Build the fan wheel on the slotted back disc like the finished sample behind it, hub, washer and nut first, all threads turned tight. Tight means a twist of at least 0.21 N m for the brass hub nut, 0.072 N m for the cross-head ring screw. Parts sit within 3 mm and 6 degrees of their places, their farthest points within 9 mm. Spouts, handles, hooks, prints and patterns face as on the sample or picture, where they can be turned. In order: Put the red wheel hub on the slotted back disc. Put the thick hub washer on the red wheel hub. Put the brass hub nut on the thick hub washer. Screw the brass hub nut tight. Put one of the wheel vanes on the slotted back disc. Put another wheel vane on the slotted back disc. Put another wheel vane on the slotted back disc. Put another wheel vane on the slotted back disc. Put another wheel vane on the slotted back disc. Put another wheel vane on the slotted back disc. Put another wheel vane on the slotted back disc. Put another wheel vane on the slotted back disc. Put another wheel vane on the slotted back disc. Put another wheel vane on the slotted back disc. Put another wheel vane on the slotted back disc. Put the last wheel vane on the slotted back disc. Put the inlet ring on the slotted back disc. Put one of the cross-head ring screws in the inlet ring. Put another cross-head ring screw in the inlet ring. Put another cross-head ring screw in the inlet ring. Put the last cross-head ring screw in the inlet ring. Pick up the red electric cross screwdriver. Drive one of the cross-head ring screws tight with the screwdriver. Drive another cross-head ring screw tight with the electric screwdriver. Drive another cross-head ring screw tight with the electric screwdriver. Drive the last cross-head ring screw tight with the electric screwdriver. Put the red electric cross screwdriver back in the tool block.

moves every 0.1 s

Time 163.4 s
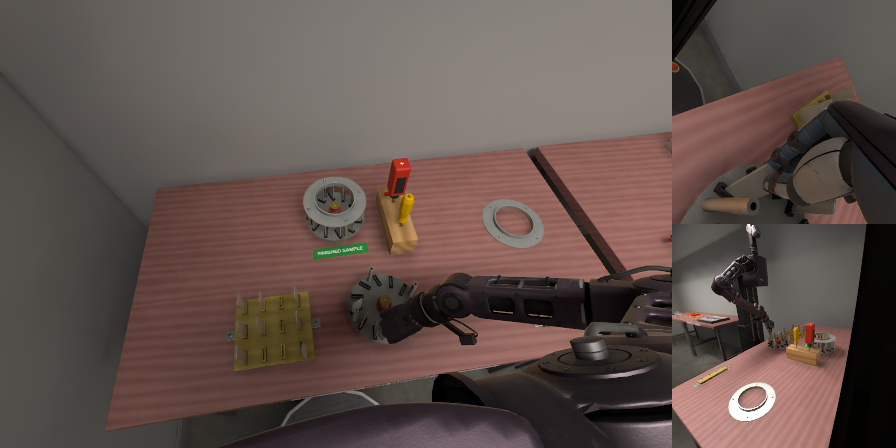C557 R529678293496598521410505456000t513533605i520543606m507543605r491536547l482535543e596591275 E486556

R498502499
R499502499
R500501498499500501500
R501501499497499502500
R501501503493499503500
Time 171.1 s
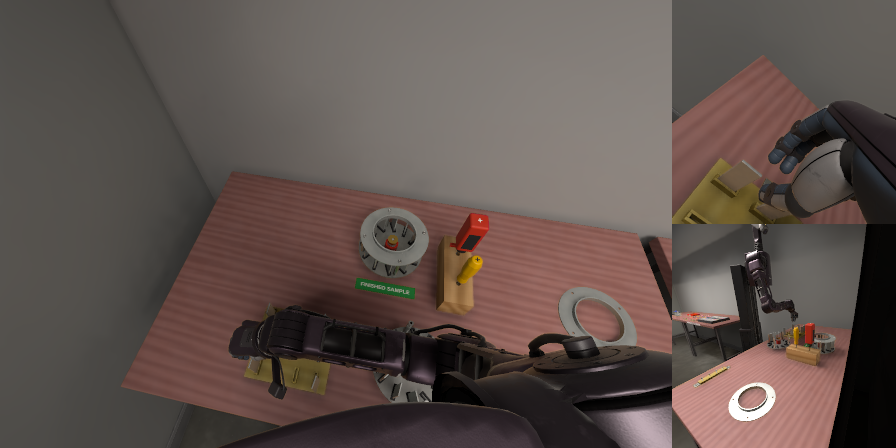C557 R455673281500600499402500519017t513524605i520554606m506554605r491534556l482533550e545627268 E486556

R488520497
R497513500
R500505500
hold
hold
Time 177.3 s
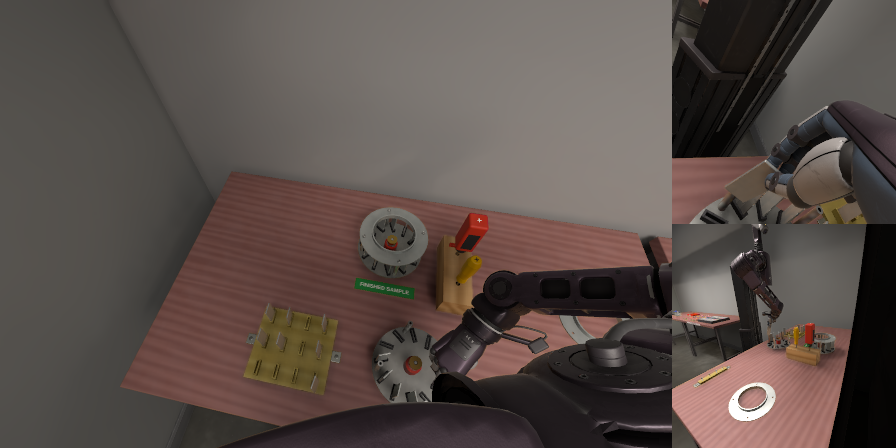C557 R548663267491596473422476443000t513534604i520545605m506545605r492536547l482535543e605574274 E486556

R499541500e485528510
R499534500
R499525500
R499514500
Rt502513495
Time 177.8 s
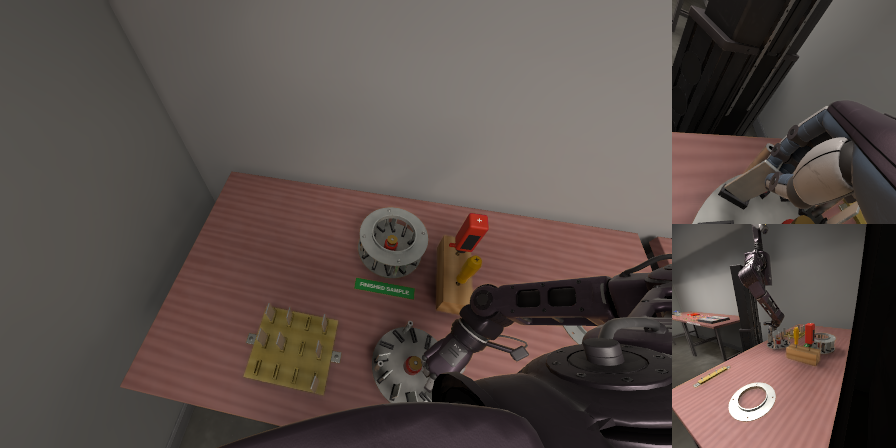C557 R548676267491596474422477442000t513534604i520545605m506545605r492536547l482535543e599585277 E486556

hold
hold
R498500499500499501500
R497500499500498502500
R497500500500498502500
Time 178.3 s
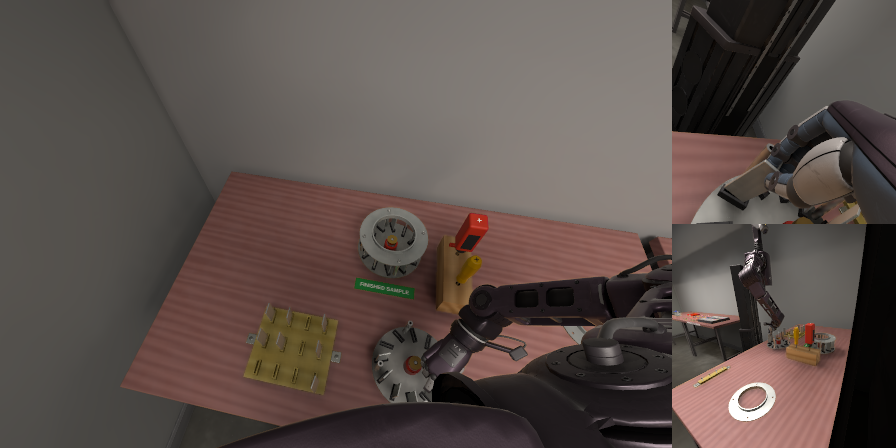C557 R548676267490596474423475441000t513534604i520545605m506545605r492536547l482535543e599585277 E486556

R498500500
R498500500
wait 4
R498500499500499500500
hold
R497501499
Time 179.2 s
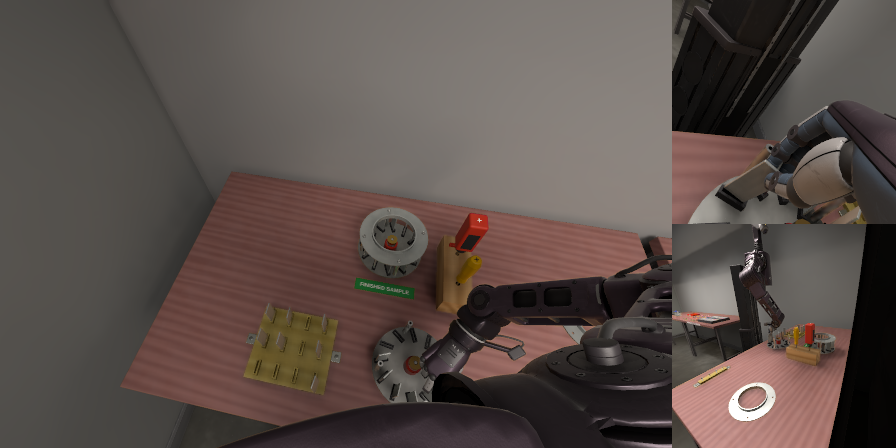C557 R548677267489596473424475440000t513534604i520545605m506545605r492536547l482535543e598586277 E486556

R498502499
hold
R499502500
R499502501
R499502501
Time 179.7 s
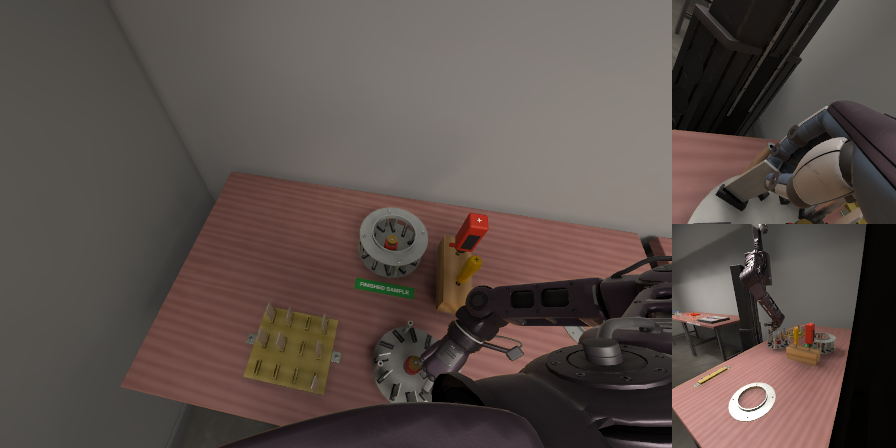C557 R547678267489596473424475440000t513534604i520545605m506545605r492536547l482535543e598587277 E486556

R498502501
R498501500502500499500
R498501498505499499500
R498501495508499498500
R498501493510499499500
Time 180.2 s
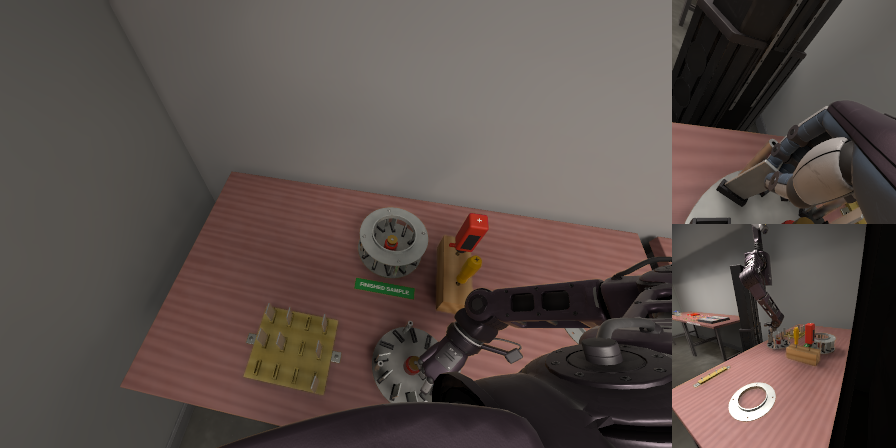C557 R547679266491597478424479438000t513534604i520545605m506545605r492536547l482535543e598586276 E486556

R498501492510498499500
R499502492509498500500
R499502492509497500500
R499502494508497500500
R499502497504496500500
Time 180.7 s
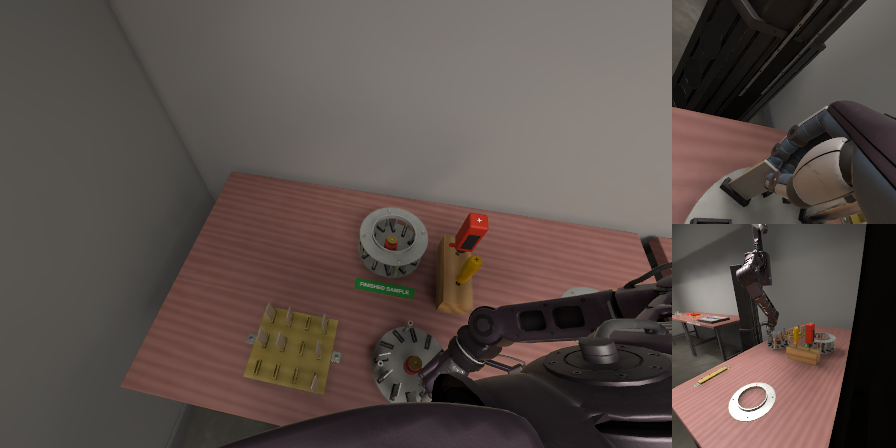C557 R547680264492599494426490433000t513534604i520545605m506544605r492536547l482535543e600584274 E486556

R499500500500500500500
R499499499499501500500
hold
hold
hold
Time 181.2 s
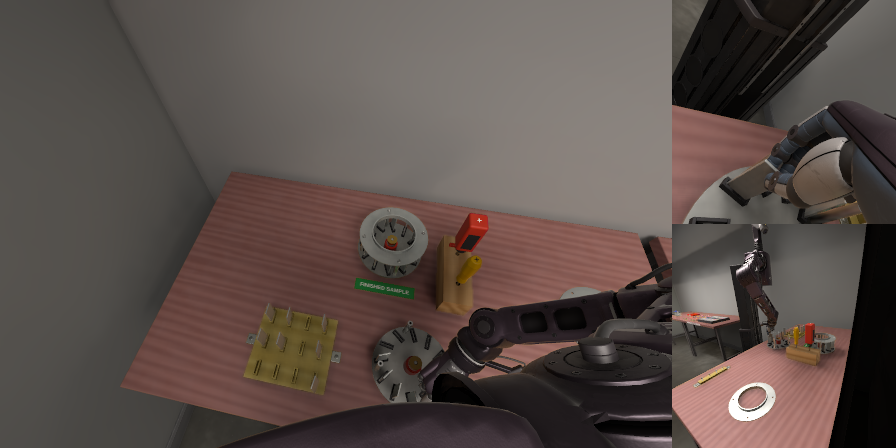C557 R547680264492599494426490433000t514534604i520545605m506544605r492536547l482535543e601584274 E486556

hold
R500500499501500500500
Rt501509497i499496499m499496498
Rt500503499i500499499m500499499
Rt500499500i500501500m500501500
Rt500497500i500503500m501503500
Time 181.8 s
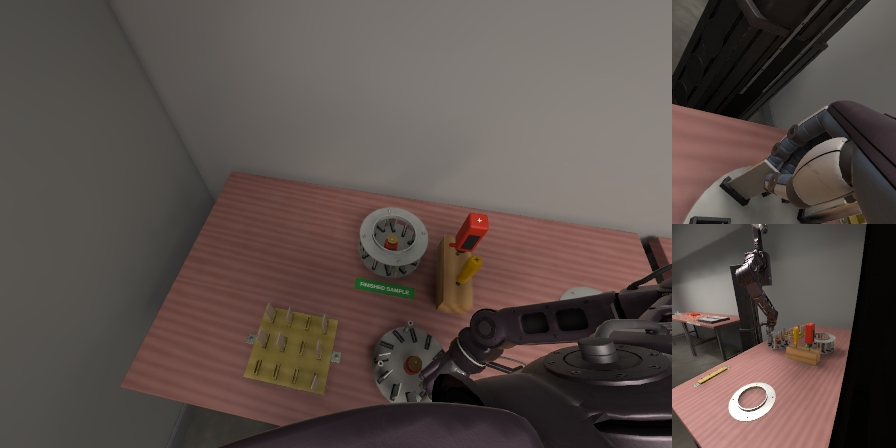C557 R547680264491599495426490433000t513533604i521546605m506545605r492536547l482535543e601584274 E486556

hold
hold
R499498499t500495500i500505500m500509501r500500501l500500501
R499491499t500495500i500505500m500511501r500500503l500499503
R498482499m500512501r500499503
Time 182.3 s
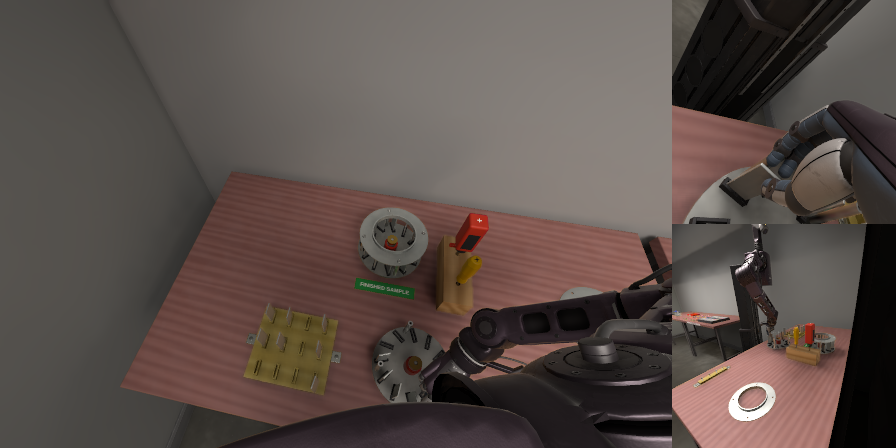C557 R547678263492599495426490433011t513527604i521552605m506552605r492535548l482535544e601583274 E486556

R495471501t499497500m499505501r500498506l501498504
R488465504500502499500m499500500r500499504l500500503
R471473509500507499500i499501500m500497500
R455488515500513498500r500500502l500500501
R443498519500517498500r500500502l501499502
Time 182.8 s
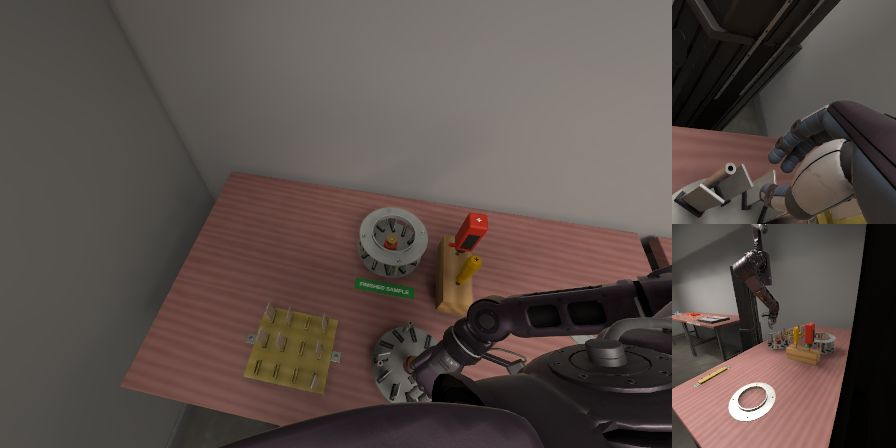C557 R538667267493600496421492439017t513525604i520554605m505554605r492534554l482534548e602579275 E486556

R439501520500518498500
R439502519500518499500l500500501
R438502519500519499500l500500501
R439502519500519498500
R439502520500519498500
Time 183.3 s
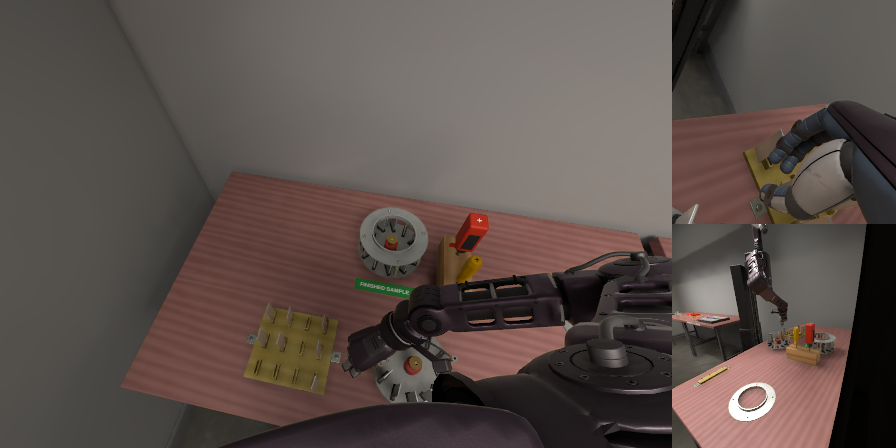C557 R509668276495600497407494465017t512525604i520554605m506554605r492534555l482533550e590594282 E486556

R440502519500519498500
R439502520501519498500
R439502519501519498500
R439502520501519498500
R440502519501519498500
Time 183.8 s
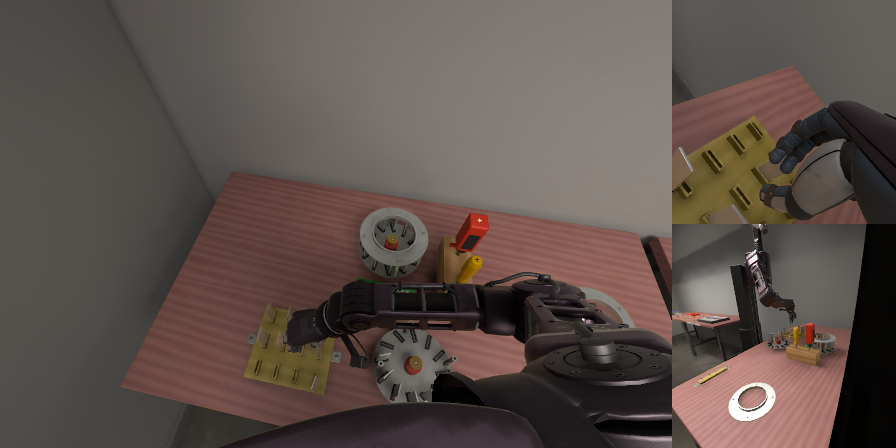C557 R481669286498600499400497495017t512525604i520554605m506554605r492534555l482533550e569612282 E486556

R440504519501518498500
R445510517500516498500
R453517515500514499500
R470522510501509499500
R486522504
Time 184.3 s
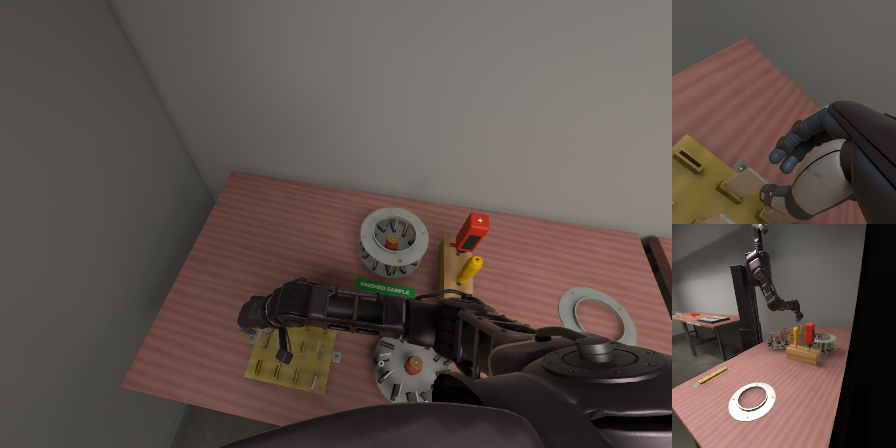C557 R457674294500600499402500520017t512525604i520554605m506554605r492534555l482533550e545622279 E486556

R497515500
R500507499
hold
hold
hold
Re501496508
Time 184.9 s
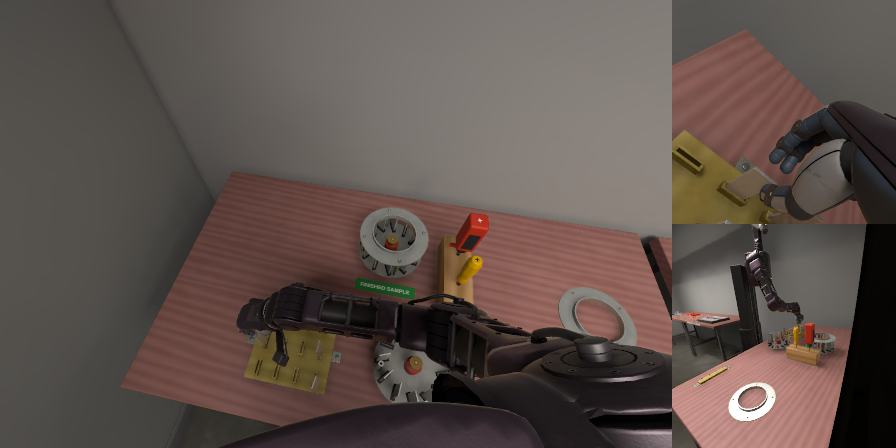C557 R456678294500600500402500520017t512525604i520554605m506554605r492534555l482533550e543623278 E486556

Re501491517
Re501488523
Re500486524
hold
Re499493511
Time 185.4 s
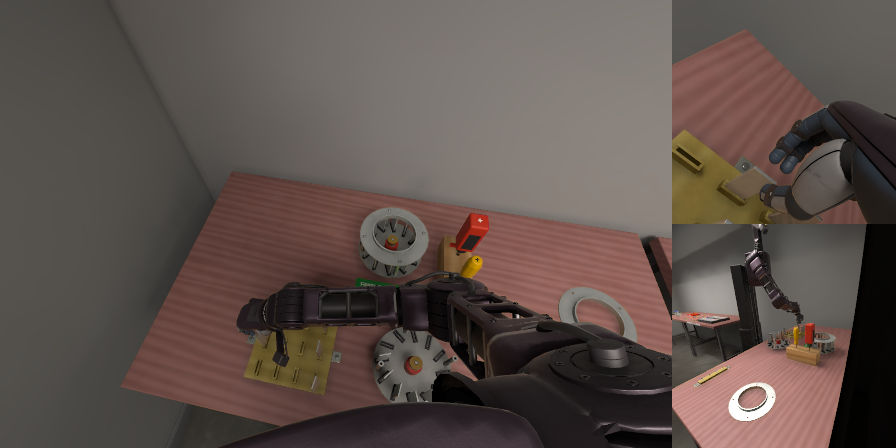C557 R456678294500600500402500520017t512525604i520554605m506554605r492534555l482533550e544618287 E486556

hold
hold
hold
hold
R498504500
R497509500t500503500i500496500m500497500
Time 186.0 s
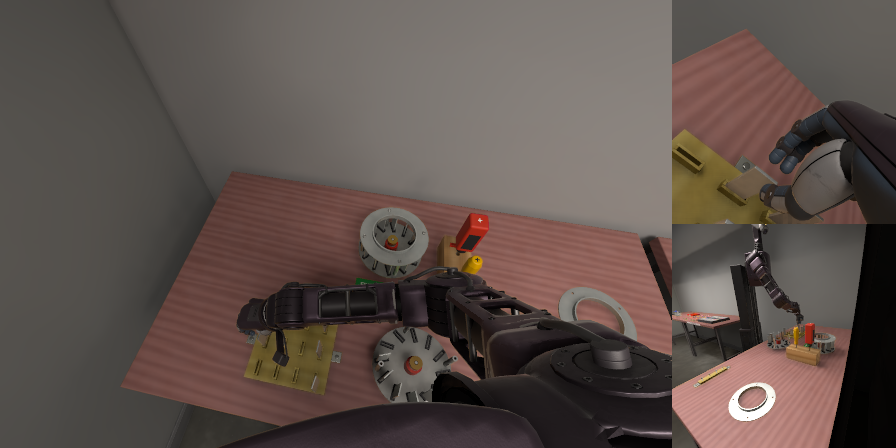C557 R456679294500600500402500520017t512525604i520554605m506554605r492534555l482533550e543617288 E486556

R497513499t500504499i500499499m500498499
R498513499t500503500i500497500m500497500
Rt500503499i500499500
R500503499t500500501
Rt500503500m500499500
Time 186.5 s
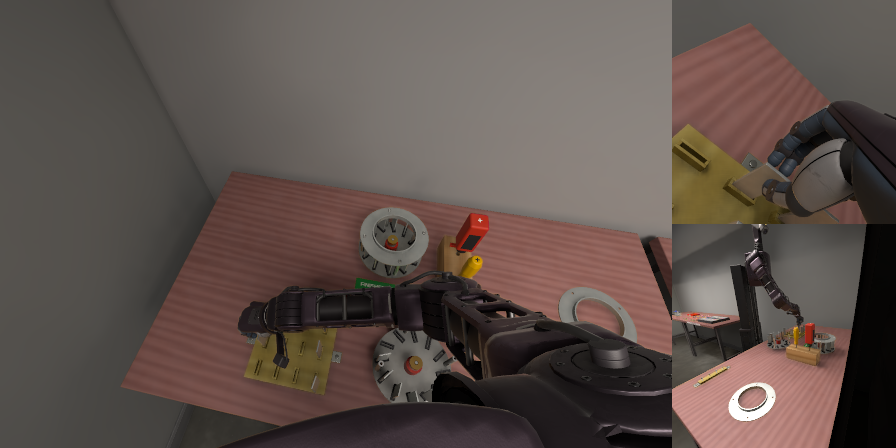C557 R456683294500600500402500520010t513528604i520551605m506551605r492534555l482533550e542618287 E486556

Ri500496500m500496500
Rt500504500m500495500
Rt500503500i500496500
Rt500503500i500496500m500495500
Rt500504500i500496500m500495500
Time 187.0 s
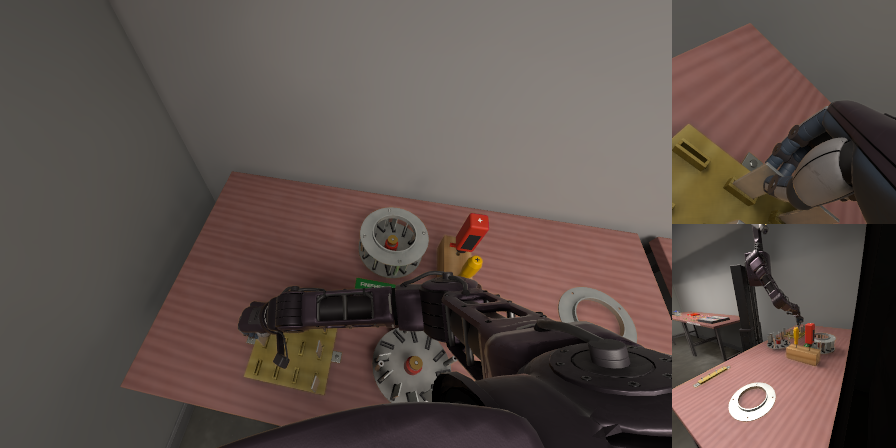C557 R456683294500600500402500520001t513532604i520546605m506545606r492534555l482533550e542618287 E486556

Rt500499500i500495500m499500500
Rt500504499i500499500m499499499
Rt501510496i499498498m499496497r500500498l500500498
Rt502516494i499496497m500493496
Rr500500497l501500498
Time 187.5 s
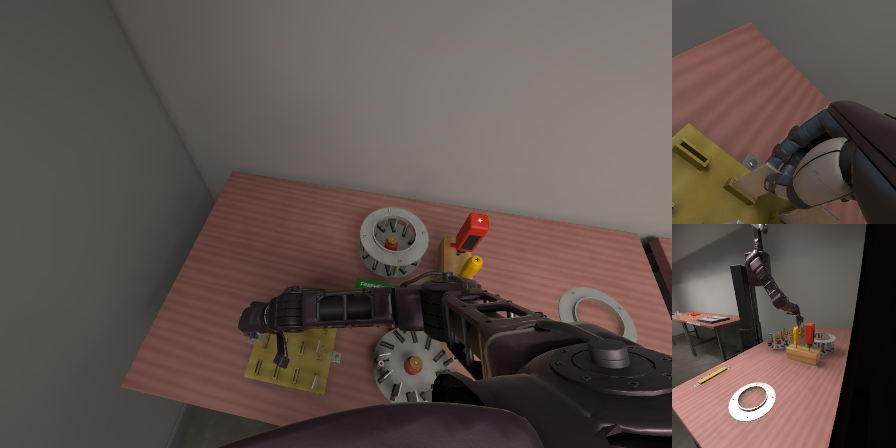C557 R456683294500600500402500520000t513534604i520545605m506544605r492534554l482533548e542618287 E486556

R499499499t501513495i499494498l501500498
R499492499r500500498
R499481500i498494498r500500498l500500498
R499464500
R499450500r500500498l500500498
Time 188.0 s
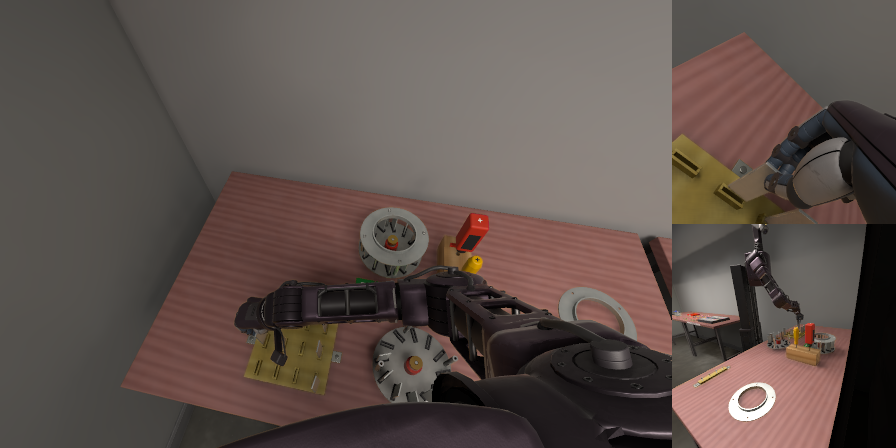C557 R456674294500600500402500520000t513534604i520545605m506544605r492534551l482533546e544617288 E486556

R500441500
R502440500500499500500r500500498l500501498
R511448499499495499500
R520459498499491499500
R529475498498486498500r499501499l500501499
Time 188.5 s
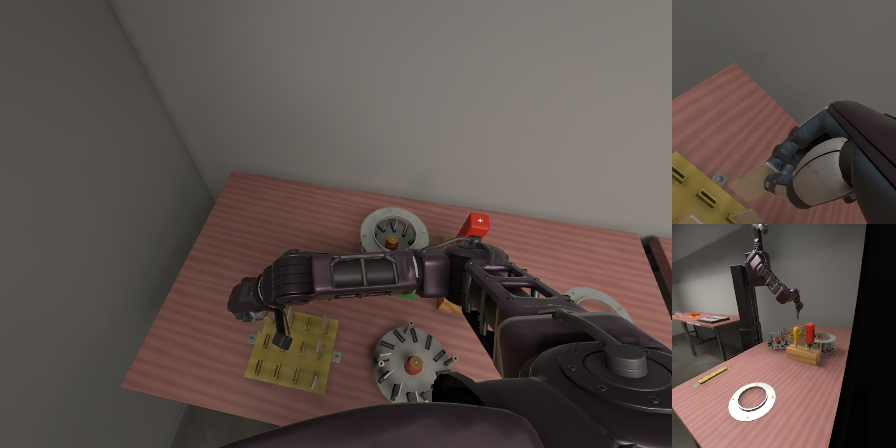C557 R461650294500600500401501513000t513534604i520545605m506544605r492534549l482534544e549609296 E486556

R532488497498481498500
R534496497498479497500e528473516
R534499498498478497500
R534500498498478497500r500501499
R534501497498478497500
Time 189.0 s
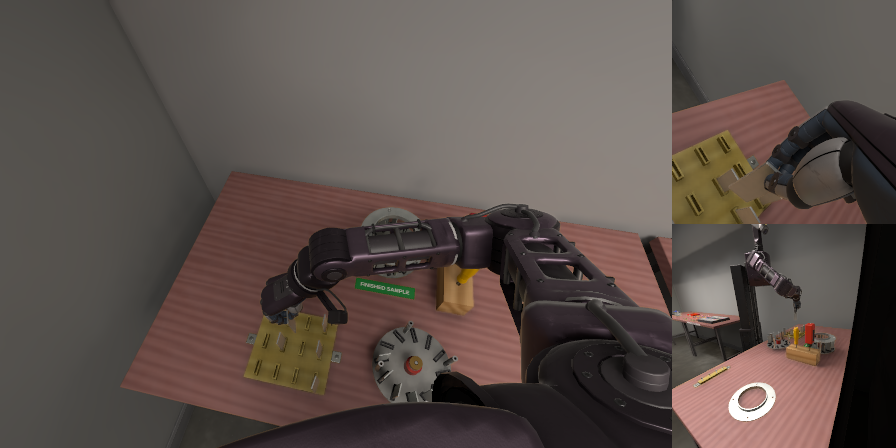C557 R478647293505600498403505478000t513534604i520545605m506544605r491535547l482535543e562597303 E486556

R534501497498479497500
R534500497498479498500
R533500498498479498500
R533500498498478497500
R533500497498478497500
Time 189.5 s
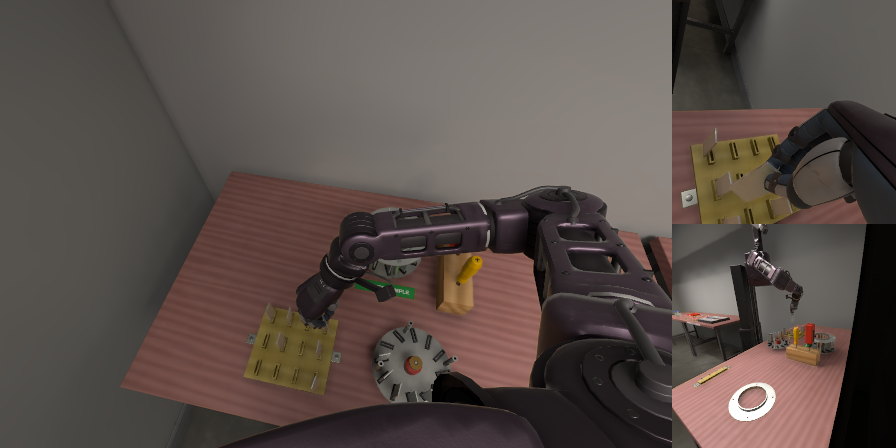C557 R494647292510600498416507446000t513534604i520545605m506544605r491535547l482535543e571589304 E486556

R534500497498478497500
R534500497498479497500
R534500497498479497500
R533500497499479497500
R534501497499478497500
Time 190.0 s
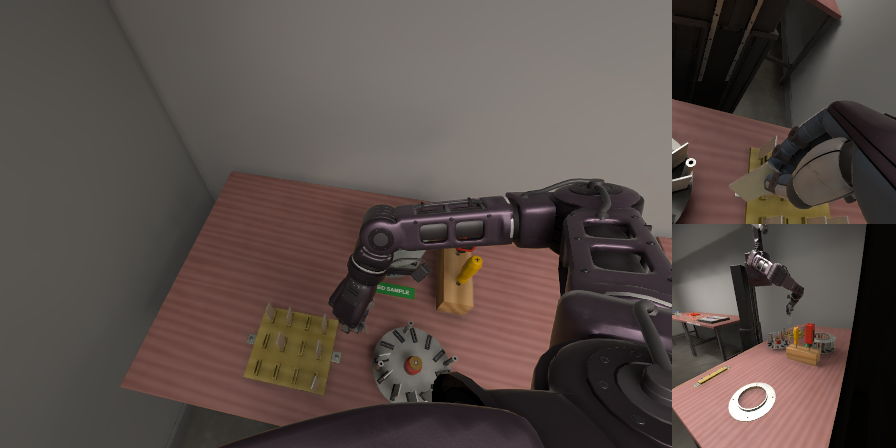C557 R511648291514599499441508420000t513534604i520545605m506544605r491535547l482535543e578584303 E486556

R533503497498478497500e509489499
R532507497498479497500e505487502
R527516498499485498500e503493501
R521526498500490498500
R513535499
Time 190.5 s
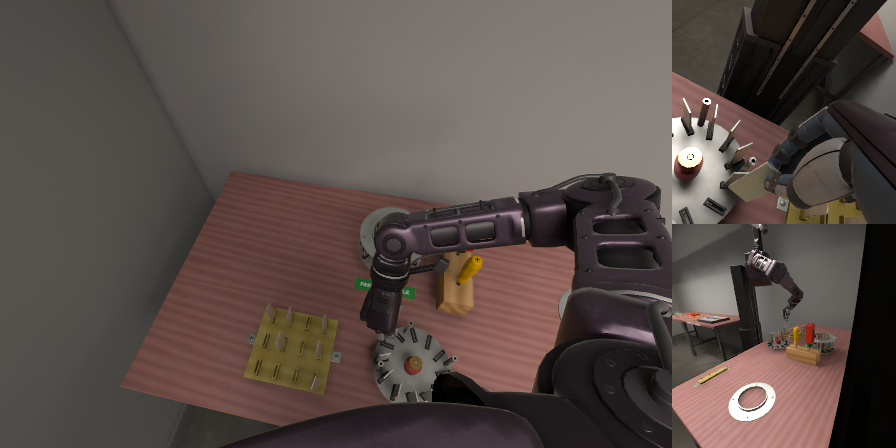C557 R525655290517598502464508407000t513534604i520545605m506544605r491535547l482535543e580580302 E486556

R506539499
R501542499500500500500
R499542499
R499535499
R499526499
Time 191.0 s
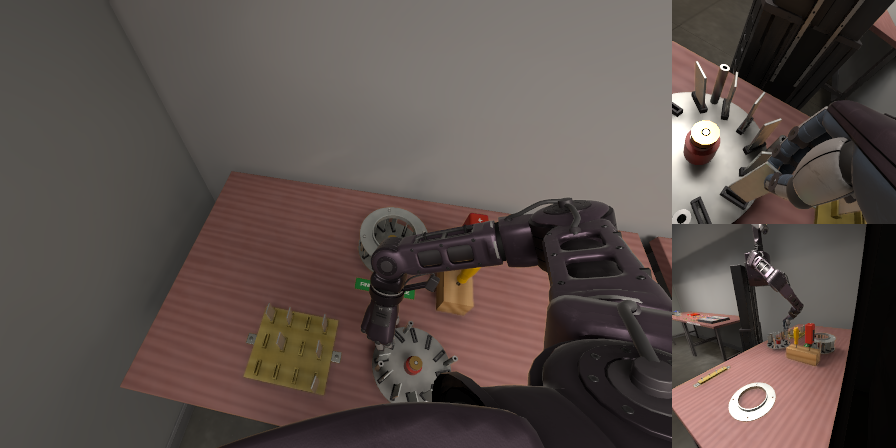C557 R526674290517598501464507407000t513534604i520545605m506544605r491535547l482535543e575590300 E486556

R499514499
hold
hold
hold
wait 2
R498500498501496499500
